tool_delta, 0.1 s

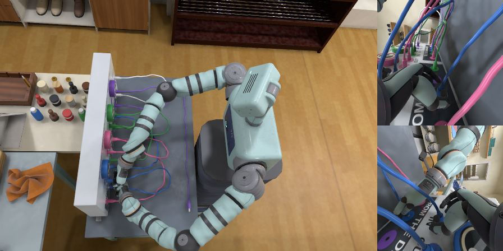R -174 1219 292, -57 82 -3, 4 0 -100, 12, tips 15 22 90, 14 56 91, 5 37 60. L -175 1333 293, -58 80 14, 4 21 -98, 12, tips 15 -22 90, 14 -56 92, 6 -37 59. Base. Camera 1382, 11 90 43, 99 -12 0

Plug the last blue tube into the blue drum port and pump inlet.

R500500500500500500499t500500500i500500500m500500502 L500500500500500500501t500501500i500500500m499500502
